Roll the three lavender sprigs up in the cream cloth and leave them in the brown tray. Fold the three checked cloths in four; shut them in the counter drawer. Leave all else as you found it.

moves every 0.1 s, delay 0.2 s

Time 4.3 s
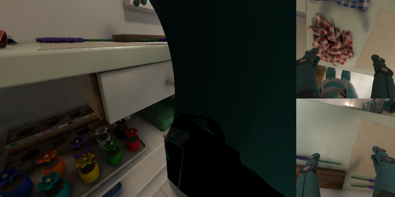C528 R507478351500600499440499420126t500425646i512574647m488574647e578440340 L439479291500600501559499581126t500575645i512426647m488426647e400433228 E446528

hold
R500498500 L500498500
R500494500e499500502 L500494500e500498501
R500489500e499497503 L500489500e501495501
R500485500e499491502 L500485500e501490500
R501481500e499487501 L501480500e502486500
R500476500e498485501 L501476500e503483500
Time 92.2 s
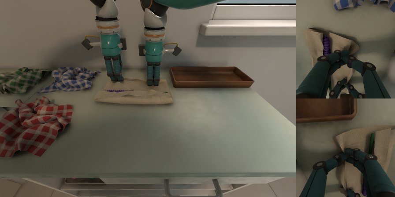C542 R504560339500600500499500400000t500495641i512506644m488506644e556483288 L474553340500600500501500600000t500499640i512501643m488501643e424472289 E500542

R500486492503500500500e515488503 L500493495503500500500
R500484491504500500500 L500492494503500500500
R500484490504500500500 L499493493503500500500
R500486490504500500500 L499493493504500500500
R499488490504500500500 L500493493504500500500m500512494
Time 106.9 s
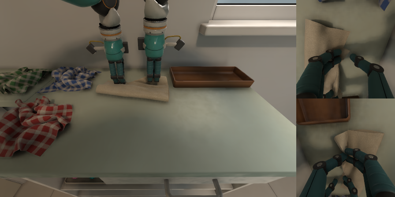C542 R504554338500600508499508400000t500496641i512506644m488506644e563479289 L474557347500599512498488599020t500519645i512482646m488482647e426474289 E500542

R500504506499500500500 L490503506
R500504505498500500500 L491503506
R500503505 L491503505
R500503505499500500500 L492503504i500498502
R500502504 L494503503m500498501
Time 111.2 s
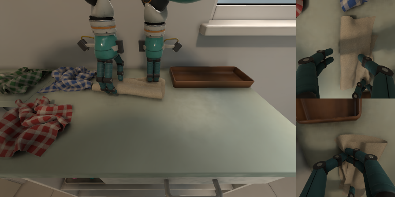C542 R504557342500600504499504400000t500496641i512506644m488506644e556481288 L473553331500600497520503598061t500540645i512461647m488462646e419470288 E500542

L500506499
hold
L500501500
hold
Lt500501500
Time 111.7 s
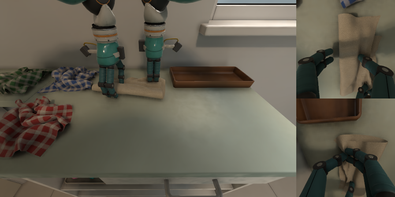C542 R504557342500600504499504400000t500496641i512506644m488506644e556481288 L474557331500600498520502598061t500540645i512461647m488462646e420472288 E500542

Lt500497500i500503500m500503500
Lt500496500
Lt500497500
Lt500497500i500502500m500502500
Lt500497500i500503500m500503500
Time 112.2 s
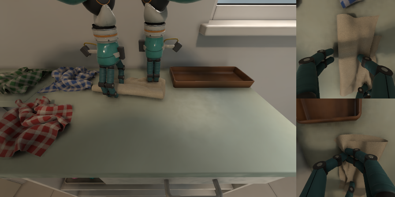C542 R504557342500600504499504400000t500496641i512506644m488506644e556481288 L474557331500600498520502598057t500538645i512463647m488464646e420472288 E500542

L500501499i500502500m500502500
Lt500494499i500505499m500504499
Lt500498500i500502500m500501500
Lt500496500i500504500m500503500
Lt500500501i500500501m500499500
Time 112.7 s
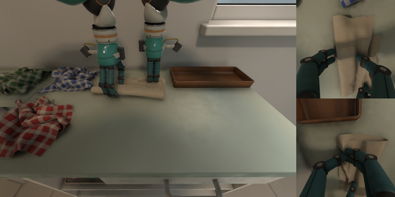C542 R504557342500600504499504400000t500496641i512506644m488506644e556481288 L474557331500600498520502598049t500533645i512467646m488467646e420472288 E500542

Lt500496500i500503500m500502500
Lt500494499i500505499m500504500
hold
Lt500495499i500505499m500505500
L500501499t500495499
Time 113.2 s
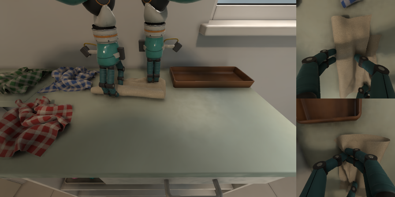C542 R504557342500600504499504400000t500496641i512506644m488506644e556481288 L474557331500600498520502598043t500530645i512470647m488469646e420472288 E500542

Li500504500m500504500
Lt500496500i500504500
Lt500496500i500504500m500503500
Lm500503500
Lt500496499i500504499m500503499
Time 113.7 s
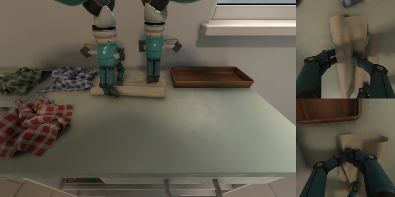C542 R504557342500600504499504400000t500496641i512506644m488506644e556481288 L474557330500600498520502598033t500525645i512474646m488474646e420472288 E500542

Lt500496499m500503499
Li500504500m500503500
Li500503500
hold
Lt500497500i500503500m500502500
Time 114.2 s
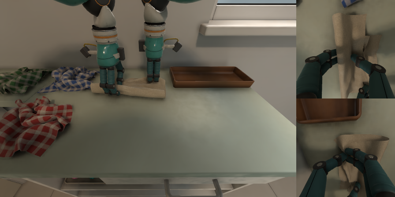C542 R504557342500600504499504400000t500496641i512506644m488506644e556481288 L474557331500600498520502598026t500521644i512477646m488478646e420472288 E500542

hold
Li500504500
Lt500497499i500504499m500502499
Lt500497499
hold
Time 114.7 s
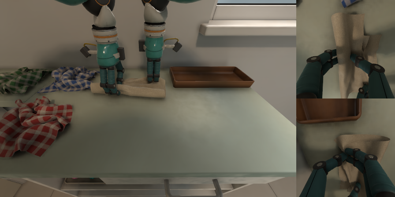C542 R504557342500600504499504400000t500496641i512506644m488506644e556481288 L474557331500600498520502598023t500520644i512479646m488480646e420472288 E500542

Lm500502500
Lt500497500
hold
hold
Lt500497499i500503500
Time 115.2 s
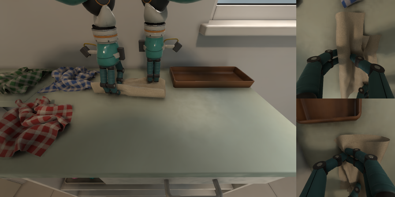C542 R504557342500600504499504400000t500496641i512506644m488506644e556481288 L474557331500600498520502598021t500519644i512481646m488481645e420472288 E500542

hold
hold
Li500502500
Lt500498500m500501500
hold
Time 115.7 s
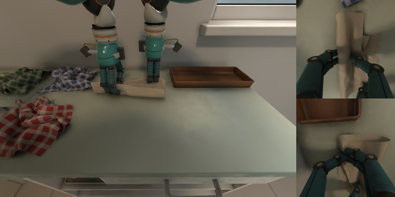C542 R504557342500600504499504400000t500496641i512506644m488506644e556481289 L474557331500600498520502598021t500519644i512481646m488481646e420472288 E500542

hold
Lt500499500
hold
L501501498501499500500t500496499i500503500m500502500
L502501496501498500500
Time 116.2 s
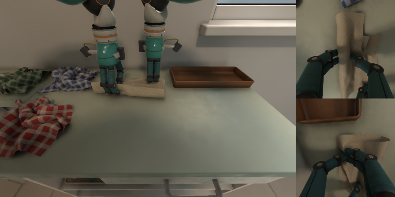C542 R504557342500600504499504400000t500496641i512506644m488506644e556481288 L474557331500600498520502598021t500519645i512481646m488481646e420472288 E500542

L503501494500498500500i500504499
R500501500 L505501493500497500500t500495498m500503499
L506501491500496500500
R500501500 L506501490501496500500t500496499
L506502489501496500500
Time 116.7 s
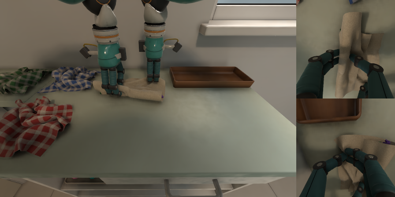C542 R504557342500600504499504400000t500496641i512506644m488506644e556481288 L475556328500600499516501599018t500517644i512483645m488482646e419472288 E500542

R500501499 L506502488500495500500m500502500
L505502488500495500500
L505502488500496500500
R500500500 L504502488500497500500
L503502489500498500500
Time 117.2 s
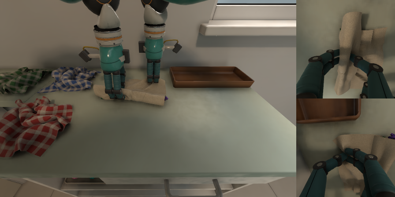C542 R504558342500600504499504400000t500496641i512506644m488506644e557482288 L479556323500600500508500600016t500517644i512484645m488483646e418471288 E500542

R500501499 L502502489500498500500
R500501497 L501502488499498500500
R501500494499500500500 L501502488t500498500
R501500492 L501503487499499500500m500501500
R500500491499500500500 L500503487500499500500i500500501
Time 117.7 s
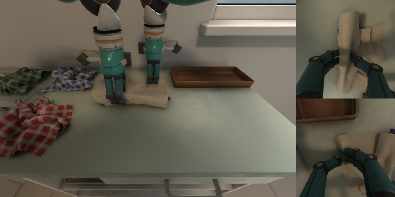C542 R504558340500600504499504400000t500496641i512506644m488507645e557482288 L480556317500600500504500600016t500517644i512484645m488483646e417470287 E500542

R500500489499500500500e506496501 L500503487
R500500489498500500500e507496501 L500502488499499501500t500499500m500499500
R500500490 L500503489
R500501491 L500503491499499500500
R500499493499500500500 L499502492t500499500
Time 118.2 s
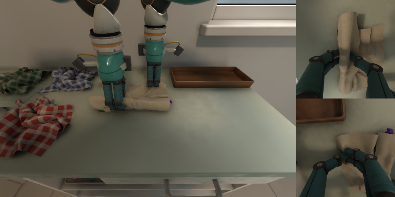C542 R504558335500600501499501400000t500496641i512506644m488507644e561481289 L481556311500600500502500600017t500517645i512484646m488483646e416470287 E500542

R500500495
Li500499500
Lt500499500
hold
hold
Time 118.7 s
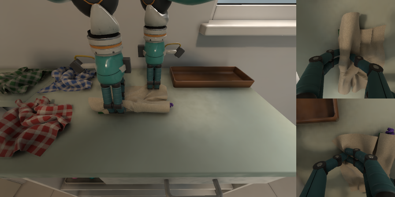C542 R504558332500600500499500400000t500496641i512506644m488507644e563481289 L481556309500600500501500600018t500518645i512483646m488482646e415469287 E500542

Li500501500
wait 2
Lt500499500i500500501m500499501
Lt500503500i500497500m500497501
Lt500506500i500495500m500495501
L500502499t500506500i500495500m500495500
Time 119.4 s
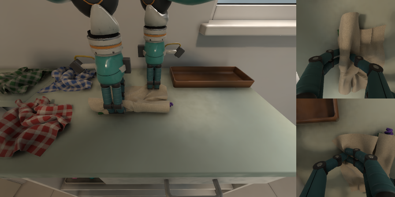C542 R504558332500600500499500400000t500496641i512506644m488507644e563481289 L481556309500600500501500600019t500518645i512482647m488482646e415469287 E500542

Lt500505500i500496500
Lt500502500
hold
Lt500501500i500499500m500499500
L500501500t500505500i500494500m500495500
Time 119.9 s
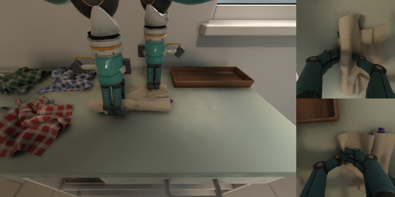C542 R504558332500600500499500400000t500496641i512506644m488506644e563481289 L481556309500600500501500600031t500525645i512477647m488477647e415470287 E500542

hold
hold
Lt500502500
Lm500499500
hold
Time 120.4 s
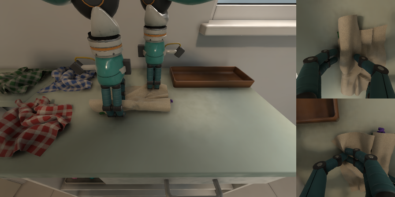C542 R504558332500600500499500400000t500496641i512506644m488506644e563481289 L481556309500600500501500600041t500529645i512471647m488472647e415470287 E500542

hold
L500495500500501500500m500499500
L499490500500502500500t500501500
L499486501500503500500
L500485501500505500500i500499500m500499500
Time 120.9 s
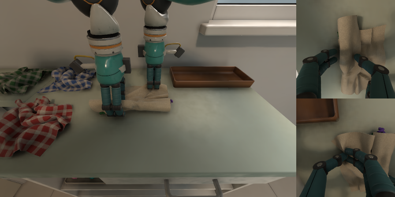C542 R504558332500600500499500400000t500496641i512506644m488506644e563481289 L481555309500600500502500600042t500530645i512471647m488471647e415469287 E500542

L500486501500506500500
L498490502500506500500i500501500m500501500
L496495505500508500500i500501500m500501500
L495499508500510500500t500499500
L492501512500513500500t500496499i500503499m500503499
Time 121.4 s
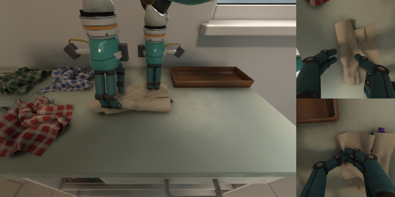C542 R504558332500600500499500400000t500496641i512506644m488506644e563481289 L480548310500600500512500599043t500531645i512471647m488471647e414465286 E500542

L489501515500515500500t500498500i500502500m500502500e498497499
L487501518500516500500t500497500i500503500m500503500
L486501520500517500500
L486502519500517500500t500497500i500502500m500502500
L487501518500517500500t500499500
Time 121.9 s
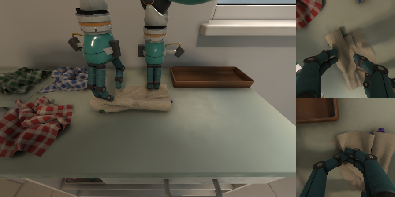C542 R504558332500600500499500400000t500496641i512506644m488506644e563481289 L474549318500600500538500592037t500528645i512473647m488473646e412464286 E500542

L490501515500515500500t500497500i500503500m500502500
L493502511500513500500t500501500i500501500m500499500
L495505508500512500500t500497499i500502499m500502499
L497507506500511500500t500499500i500501500m500502500
L498508504500508500500t500497500i500502500
